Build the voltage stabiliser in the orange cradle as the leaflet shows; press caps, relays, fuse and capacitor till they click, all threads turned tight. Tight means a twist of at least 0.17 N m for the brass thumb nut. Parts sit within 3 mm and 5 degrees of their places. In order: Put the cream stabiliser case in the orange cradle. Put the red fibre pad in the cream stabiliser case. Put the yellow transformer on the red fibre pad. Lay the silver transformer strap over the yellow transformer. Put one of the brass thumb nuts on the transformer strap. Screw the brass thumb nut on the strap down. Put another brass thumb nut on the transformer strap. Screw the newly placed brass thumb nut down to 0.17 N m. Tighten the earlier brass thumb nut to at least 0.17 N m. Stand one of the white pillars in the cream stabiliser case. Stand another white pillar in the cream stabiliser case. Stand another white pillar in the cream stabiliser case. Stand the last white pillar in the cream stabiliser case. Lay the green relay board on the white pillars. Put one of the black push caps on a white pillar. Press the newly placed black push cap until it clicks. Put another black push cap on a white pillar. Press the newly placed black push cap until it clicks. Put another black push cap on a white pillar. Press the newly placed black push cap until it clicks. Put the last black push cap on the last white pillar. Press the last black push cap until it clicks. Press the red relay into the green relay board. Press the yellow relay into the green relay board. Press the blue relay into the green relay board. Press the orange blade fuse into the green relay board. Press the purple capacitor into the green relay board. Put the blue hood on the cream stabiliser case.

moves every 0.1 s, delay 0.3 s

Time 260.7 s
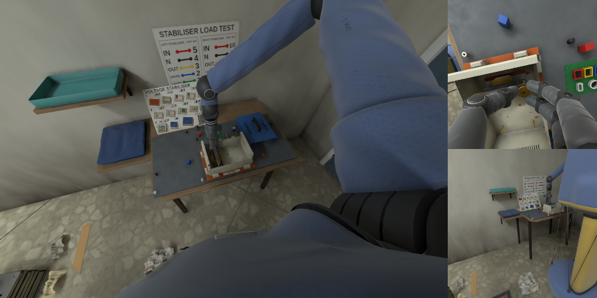C553 R484669384500600500498500600011t500482676i515517678m485515677e567514385 E483553

R498498499500548500500
R497498499500549500500
R497498499500550500500
R497498499500550500500e508515502
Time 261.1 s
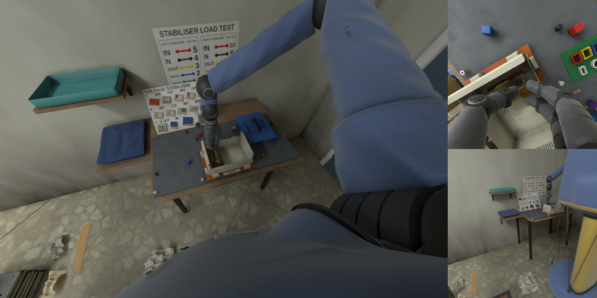C553 R483669384500600500535500594010t500483676i515516678m485516678e571521386 E483553

R498498499500549500500
R498498499500550500500e507514501
R498498499500550500500
R498498499500549500500e506512500
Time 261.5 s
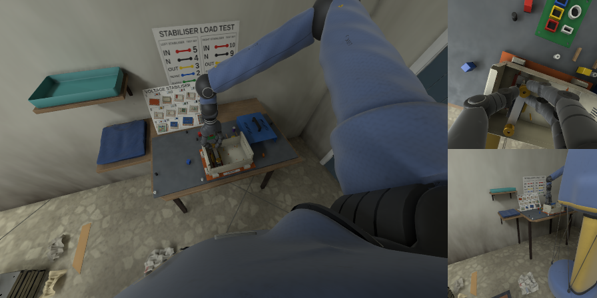C553 R483669384500600500588500547010t500483676i515517678m485516678e574528387 E483553

R499498499500549500500
R499498498500550500500
R499498498500549500500e505513500
R499498498500549500500
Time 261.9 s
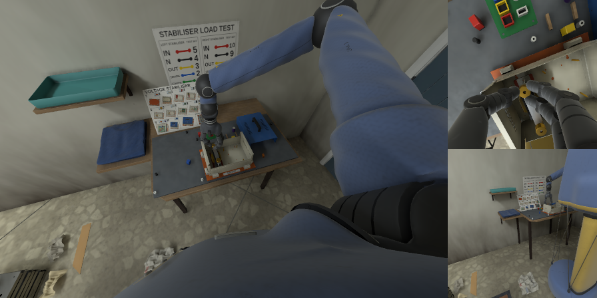C553 R483669385500600500597500477010t500484676i515517678m485516678e577532387 E483553

R499498498500547500500e502505500
R499498498500546500500e500502500
R498498497500547499500
R499498497500548500500
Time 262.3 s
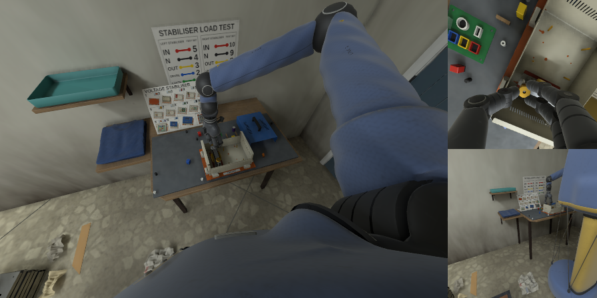C553 R483668386500600500558500418010t500483676i515517678m485515678e580536387 E483553

R499498497500540500500e506510500
R498498497500521500500
hold
hold
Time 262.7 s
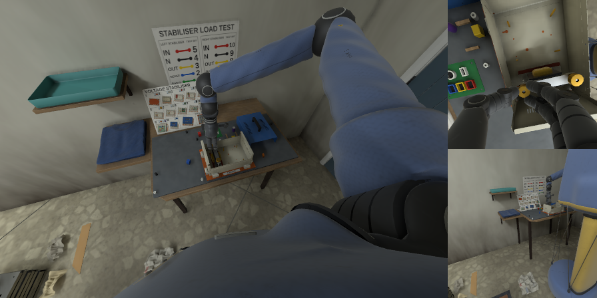C553 R484669386500600500493500400010t500483676i515516678m485514677e581539387 E483553

R499499499
hold
hold
hold
